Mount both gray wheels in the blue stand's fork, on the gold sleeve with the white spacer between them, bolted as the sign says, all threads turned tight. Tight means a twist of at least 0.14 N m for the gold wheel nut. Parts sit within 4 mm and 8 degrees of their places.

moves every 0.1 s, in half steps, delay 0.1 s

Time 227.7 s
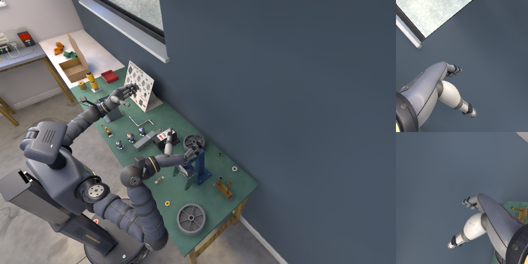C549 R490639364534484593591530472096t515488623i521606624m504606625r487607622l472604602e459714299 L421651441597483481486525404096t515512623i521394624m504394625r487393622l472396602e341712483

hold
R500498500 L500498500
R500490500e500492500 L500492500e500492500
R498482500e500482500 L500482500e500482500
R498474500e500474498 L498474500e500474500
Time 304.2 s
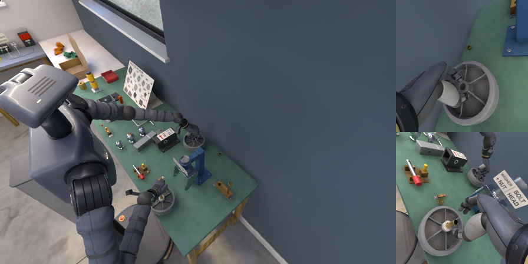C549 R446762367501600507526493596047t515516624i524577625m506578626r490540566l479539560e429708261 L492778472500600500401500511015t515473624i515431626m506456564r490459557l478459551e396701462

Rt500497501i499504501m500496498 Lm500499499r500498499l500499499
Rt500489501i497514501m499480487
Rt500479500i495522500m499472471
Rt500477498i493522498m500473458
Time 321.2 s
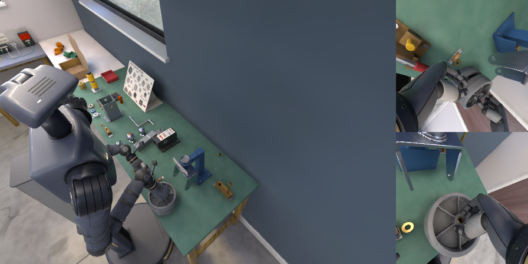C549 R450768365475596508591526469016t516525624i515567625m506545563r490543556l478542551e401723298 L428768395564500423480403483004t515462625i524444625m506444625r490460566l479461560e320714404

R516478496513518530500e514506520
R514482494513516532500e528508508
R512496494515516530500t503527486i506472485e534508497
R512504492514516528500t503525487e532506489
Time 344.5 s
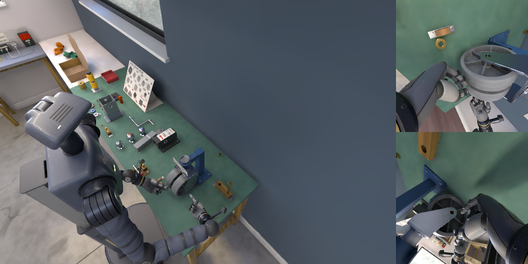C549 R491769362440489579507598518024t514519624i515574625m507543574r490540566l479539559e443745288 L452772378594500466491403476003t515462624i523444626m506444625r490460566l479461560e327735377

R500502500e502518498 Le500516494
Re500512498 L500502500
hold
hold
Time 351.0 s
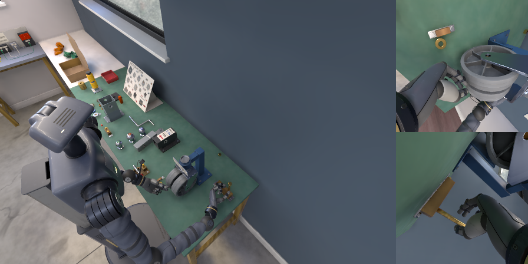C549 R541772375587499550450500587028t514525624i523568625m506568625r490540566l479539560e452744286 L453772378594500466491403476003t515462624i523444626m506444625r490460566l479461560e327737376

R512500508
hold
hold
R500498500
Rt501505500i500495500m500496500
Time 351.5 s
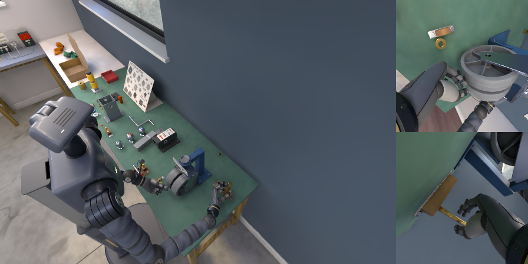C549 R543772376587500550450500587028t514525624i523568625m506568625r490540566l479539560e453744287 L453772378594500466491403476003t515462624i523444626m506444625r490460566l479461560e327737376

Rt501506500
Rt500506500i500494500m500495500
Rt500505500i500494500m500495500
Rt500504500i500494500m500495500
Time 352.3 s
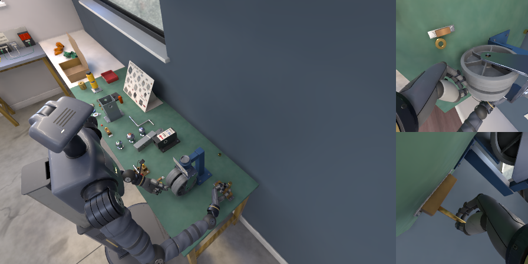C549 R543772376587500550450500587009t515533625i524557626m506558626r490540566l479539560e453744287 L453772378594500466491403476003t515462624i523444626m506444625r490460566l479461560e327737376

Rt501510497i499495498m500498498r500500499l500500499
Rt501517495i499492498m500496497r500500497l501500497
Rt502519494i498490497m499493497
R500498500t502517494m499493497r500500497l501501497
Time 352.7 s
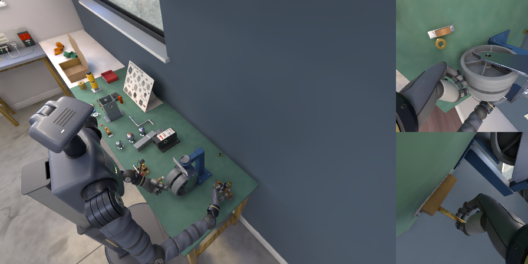C549 R543772376587500550450500587007t515536624i524557626m506558625r490540563l479539557e453744287 L453772378594500466491403476003t515462624i523444626m506444625r490460566l479461560e327737376

R500488500r500500497l501500497
R500480500i498490496l500500498
R500484500r500500497l500500498
R498492500
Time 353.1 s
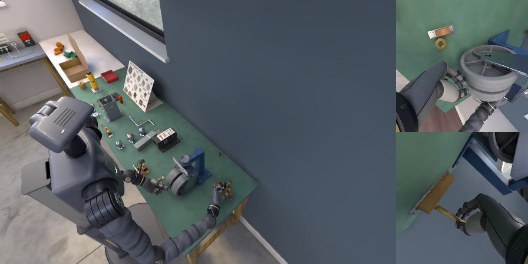C549 R543769375587500550450500587006t515536624i525557626m506557625r490540560l479539554e453743285 L453772378594500466491403476003t515462624i523444626m506444625r490460566l479461560e327737376

Ri497490496r500501497l500501498
hold
hold
R500506502r499501498l500501499
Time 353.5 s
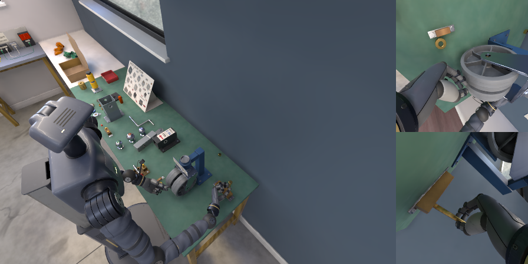C549 R543769375587500550450500587006t516536624i524557626m506557625r490541558l479540552e453743285 L453772378594500466491403476003t515462624i523444626m506444625r490460566l479461560e327737376

R500514502 Li501500500
R500510500
Rt501516494r500502499l500501499
hold
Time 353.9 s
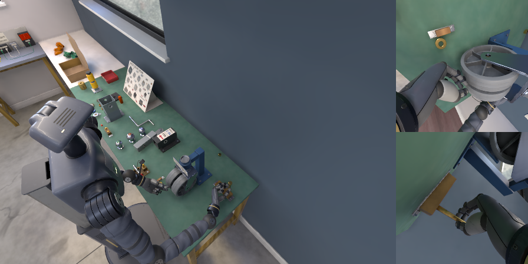C549 R543771376587500550450500587006t515536624i524557626m506557625r490543556l478542551e453743286 L453772377594500466491403476003t515462624i524444625m506444625r490460566l479461560e327737376

hold
Rt500508498i499495499m500497499r500499500
Rt501500500i500501500m500499500 Li499500500
Rt500499500i500501500m500501500 Li499499500
Rt500498500i500503500m500503500
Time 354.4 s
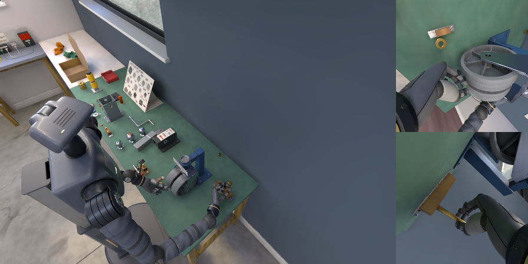C549 R543771376586500550450500586007t516535624i524557626m506557625r490542556l478542551e453743286 L453772378594500466491403476003t515462624i524444625m506444625r490460566l479461560e327737376

Rt500493500i500508500m500507500r500499502l500499502
Rt500494500m500506500r500497503
Ri500505499m500504500r500499506l501498506 Li501500500
Rt499499500m500502500l501499503
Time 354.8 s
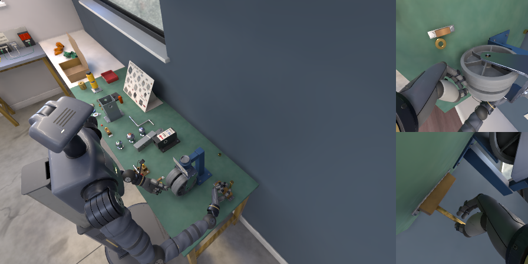C549 R543771376587500550450500587019t516529624i524564626m506563625r490540558l478541553e453743286 L453772378594500466491403476004t515462624i523443625m506444625r490460566l479461560e327737376

Rr500500503l501498504
Rr500500502l501499503
R502502502r500500502
R504506504r500500502l500500502
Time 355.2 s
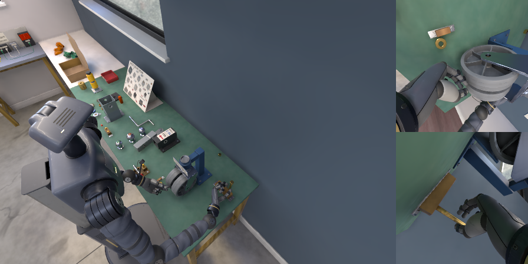C549 R543771376587500550450500587021t515529624i524565625m506565625r490540563l479539558e453743287 L453772377594500466491403476003t515462624i524444625m506444625r490460566l479461560e327737376

Rr500500502
R502502502r500500502l500500501
hold
hold
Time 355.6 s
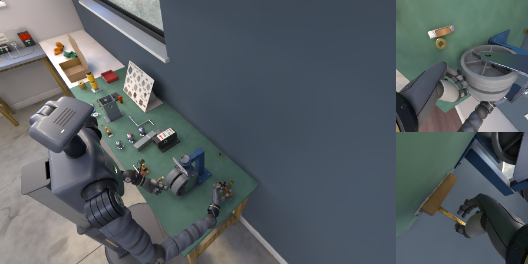C549 R544772376587500550450500587021t515529624i524565625m506565625r490540566l479539559e454744288 L453772378594500466491403476003t515462624i524444625m506444625r490460566l479461560e327737376

hold
R504500504
R510500506 Li499500500
hold
R502500502
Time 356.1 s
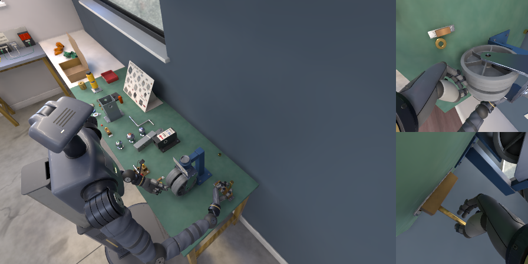C549 R545772377587500550450500587021t515529624i524565625m506565625r490540566l479539559e455743289 L453772378594500466491403476003t515462624i523444625m506444625r490460566l479461560e327737376

hold
Li501500500
Rt500504500i500497500m500496500
Rt500505500i500496500
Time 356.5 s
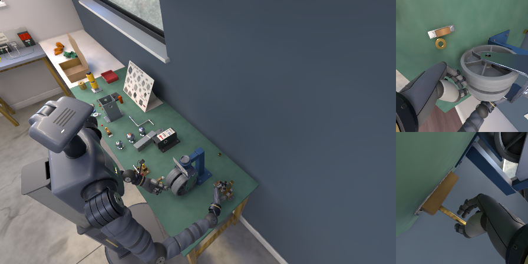C549 R545772377587500550450500587021t515529624i524565625m506565625r490540566l479539559e455743289 L453772378594500466491403476003t515462624i523444625m506444625r490460566l479461560e327737376

Rt500505500i500496500m500495500
Rt500505500i500496500m500495500
Rt500505500i500496500m500495500
Rt500500499i500495500m501500500
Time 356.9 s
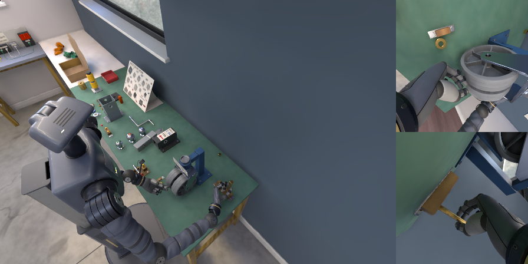C549 R545772377587500550450500587011t515534625i524560625m506559626r490540566l479539559e455743289 L453772378594500466491403476003t515462624i524444625m506444625r490460566l479461560e327737376

Rt500500499i500495500m500501499
Rt500504499i499500500m500498499
Rt501511498i499498499m499495499r500500499l500500499
Rt502516496i499495498m500492498r500500497l501500497
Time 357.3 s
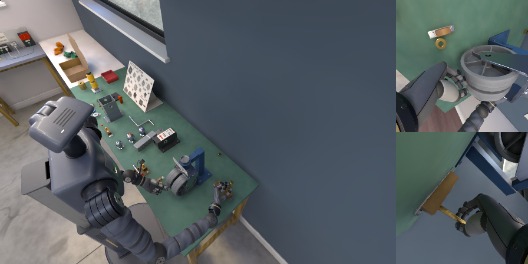C549 R545772377587500550450500587009t515535625i523558626m506559625r490540566l479539559e455743289 L453772378594500466491403476003t515462624i524444625m506444625r490460566l479461560e327737376

Rt502518494i499492497m499491496
Rr500500497l501501497
Rr500500497l501500497
Rl500500498
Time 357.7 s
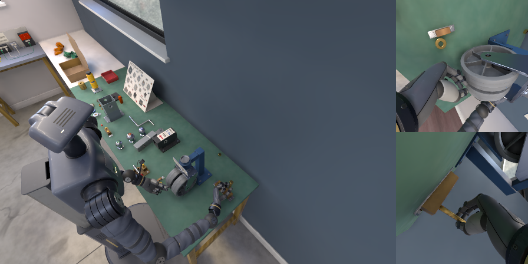C549 R545772377587500550450500587007t515536625i524558625m506558625r490540562l479539556e455743289 L453772378594500466491403476003t515462624i524444625m506444625r490460566l479461560e327737376

Rr500500497l500500498
hold
Rt502516494r500501497l500501498
R500498500
R500486500
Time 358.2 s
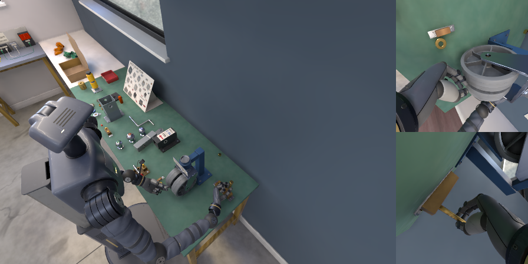C549 R545772377587500550450500587007t515536624i524557625m506558625r490541558l479540553e455743289 L453772378594500466491403476003t515462624i524444625m506444625r490460566l479461560e327737376

R500474502r499501499l500501499
R500478502 Li500499501
R500490500
Rr500501499l500501499
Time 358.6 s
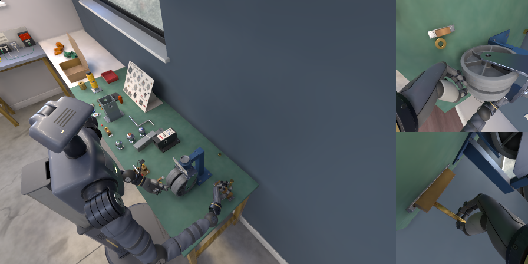C549 R545768377587500550450500587007t515536624i524558625m506558625r490541557l478541552e455742287 L453772378594500466491403476003t515462624i524444626m506444625r490460566l479461560e327737376

hold
R498494500500500502500 Li500499500
R496474498502502504500
R490456494506504508500
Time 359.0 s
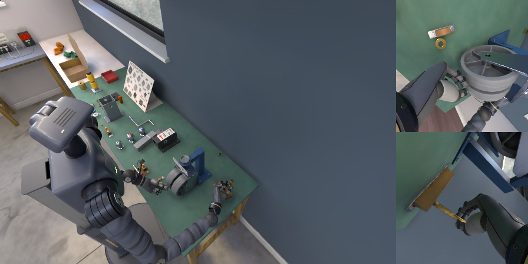C549 R545767377587501550450500587007t515536624i524558625m506558625r490542556l478542551e456742285 L453772378594500466491403476003t515462624i524444626m506444625r490460566l479461560e327737376

R478464490512508518500
R470482487516510526500
R468496483518512528500
R468504483518512528500t500516495r500501499 Li500499500
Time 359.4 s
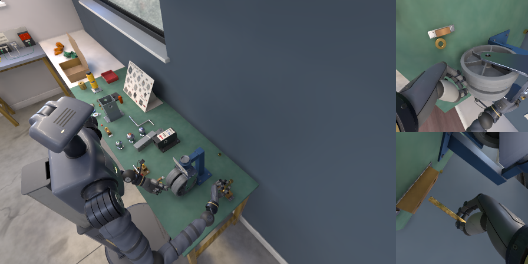C549 R540761374589509545457484589007t515536624i524558625m506558625r490542556l478542551e450741279 L453772378594500466491403476003t515462624i524444626m506444625r490460566l479461560e327737376

R468510485518512528500
R468508485518514528500
R468508485518514528500
R468508485518512528500
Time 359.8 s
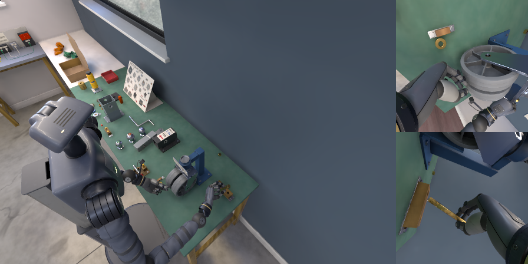C549 R533764370590523538472463589007t515536625i524558625m506558625r490543556l478542551e440744277 L453772378594500466491403476003t515462624i523444625m506444625r490460566l479461560e327737376

R468508483519512530500
R470508483519514530500
R470508483518514528500
R470508485518512528500 Li501500500
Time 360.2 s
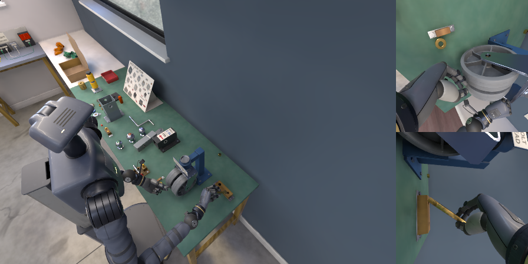C549 R526767366586538534491446584007t515536625i524558625m506558625r490543556l478542551e430745275 L453772378594500466491403476004t515462624i523444625m506444625r490460566l479461560e327737376

R470508485518512528500
R470508483518514528500
R470508483518514528500
R470508483518512528500
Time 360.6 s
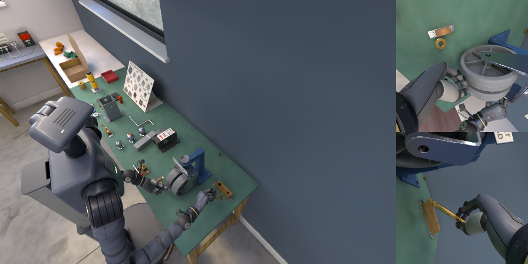C549 R519769362580552532512435575007t515535625i524558625m506558625r490543556l478542551e420746275 L453772377594500466491403476003t515462624i524444625m506444625r490460566l479461560e327737376

R470510483518512528500
R470510483518512528500
R470508483518512528500 Li500499500
R470508483516514528500
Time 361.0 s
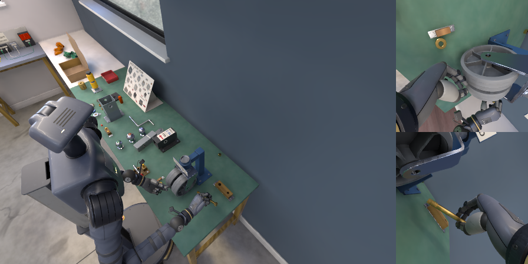C549 R512772358570563533533430563007t514535625i524557625m506558625r490543556l478542551e411745275 L453772377594500466491403476003t515462624i524444625m506444625r490460566l479461560e327737376

R470508485517514530500
R468508487518512528500
R466506501514510520500 Li500499501
R466504515508506514500
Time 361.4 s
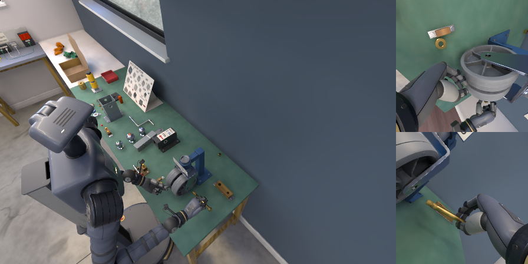C549 R505775355559572536553432550007t514535625i524557625m505558625r490543556l478542551e402744277 L453772378594500466491403476003t515462624i524444625m506444625r490460566l479461560e327737376

R478502514
R492500506502500502500
hold
R500498500500500500500
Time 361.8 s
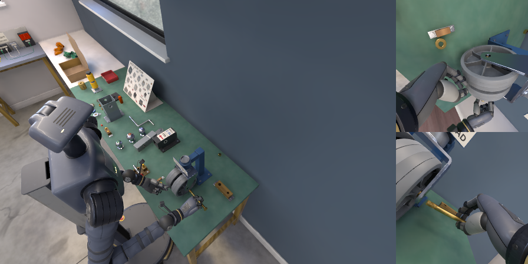C549 R501775357556574537557433547007t514535625i524557625m505558625r490543556l478542551e399744278 L453772378594500466491403476003t515462624i524444626m506444625r490460566l479461560e327737376

R500498500
hold
R498498502504498504500
R498498502508496506500
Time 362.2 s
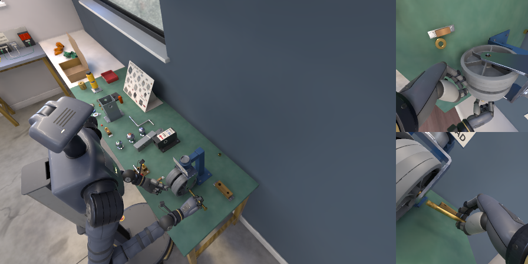C549 R501775357556574537558433547007t514535625i524557625m505558625r490543556l478542551e400744278 L453772378594500466491403476003t515462624i524444626m506444625r490460566l479461560e327737376

R498498502508496508500 Li500500499
R496500502508498508500
R498498502504498504500m500491495
hold
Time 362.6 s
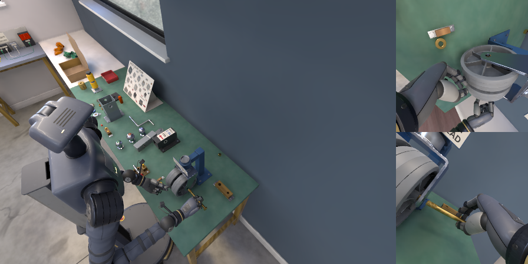C549 R500775358551575543560434544007t514535625i524557625m505558625r490543556l478542551e402743275 L453772378594500466491403476003t515462624i524444625m506444625r490460566l479461560e327737376

Li500500501
hold
R498498500
R494498504502498500500
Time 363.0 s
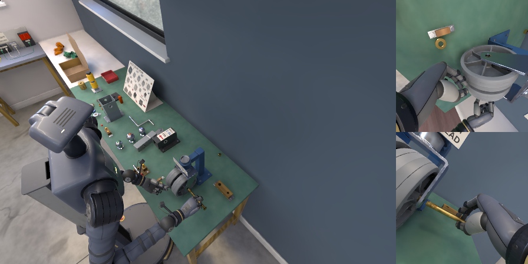C549 R500775358551575543560434545007t514535625i524557625m506557625r490543556l478542551e402743275 L453772378594500466491403476003t515462624i524444626m506444625r490460566l479461560e327737376

R490498508504498500500
R490498510
R490498512
R488498512
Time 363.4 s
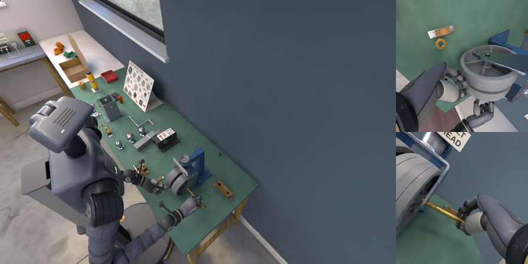C549 R498775360550574545559433544007t514535625i524557625m506557625r490543556l478542551e401743276 L453772378594500466491403476003t515462624i524444626m506444625r490460566l479461560e327737376

R488498512
hold
hold
R500500500
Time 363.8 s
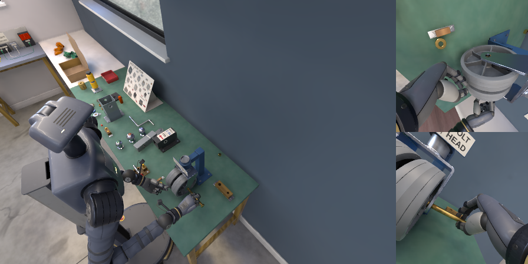C549 R497775362550574545559433544007t514535625i524557625m506557625r490543556l478542551e400744277 L453772378594500466491403476003t515462624i524444626m506444625r490460566l479461560e327737376

hold
R498498502t503517494m500492496
R490498510500498500500
R482500518
R480500522502500502500
